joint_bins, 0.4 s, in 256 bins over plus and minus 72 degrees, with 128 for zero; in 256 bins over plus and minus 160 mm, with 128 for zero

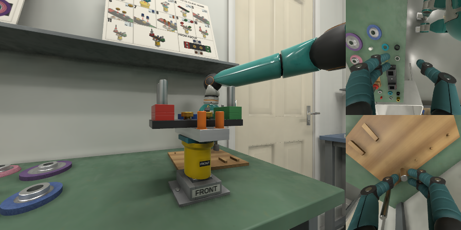R joints 106 73 -81 81 101 -80 -18, 594 -310 56, 6 7 -100, 65 76 9, 19, tips 0 -19 146, 12 18 147, -12 17 146. L joints 142 89 -79 131 129 -96 73, 317 207 235, 1 -1 -100, -100 3 -1, 56, tips 0 37 146, 12 -36 147, -12 -36 147. Torso joints 408. Base. Head -18 0. Camera 185 -28 160, 95 -31 0, -31 -95 0

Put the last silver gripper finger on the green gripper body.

128 128 128 128 128 128 128 13 128 134 128 128 122 128 128 122 128 128 128 128 128 128 128 128 114 128 128 128 128 128 128 128 128 128 128 128 128 128 128 128
